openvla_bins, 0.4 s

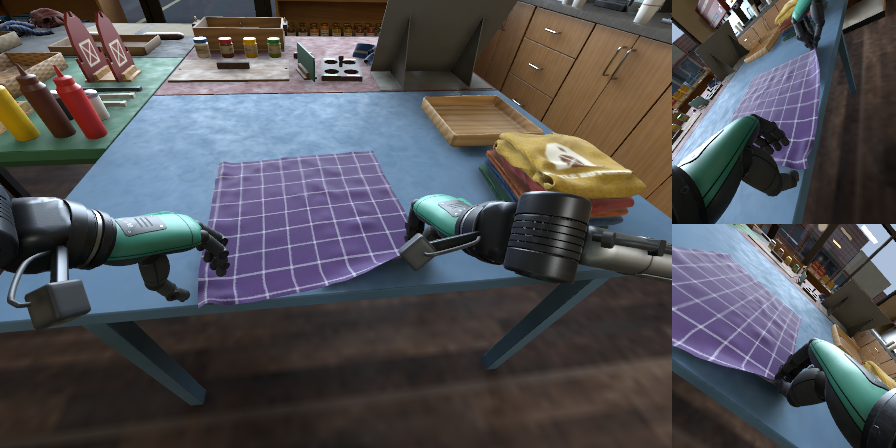R 128 38 452, -6 56 83, -21 -81 54, 0, tips 14 43 122, 21 53 126, 4 53 125, -13 47 122, -28 49 110. L -191 79 399, 3 67 74, -66 57 -49, 40, tips 15 -19 124, 21 -74 125, 4 -74 125, -12 -75 122, -28 -77 109. Base. Head -6 30. Camera 375, 3 -70 -71

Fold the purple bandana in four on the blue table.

128 128 128 128 128 128 0 128 128 128 128 128 128 128 128 128 128 128 128 128 128 128 128 136 136 128 128 128 107 128 128 128 128 128 128 128 128 128 128 128 128 128 128 128 128 128 128 128 128
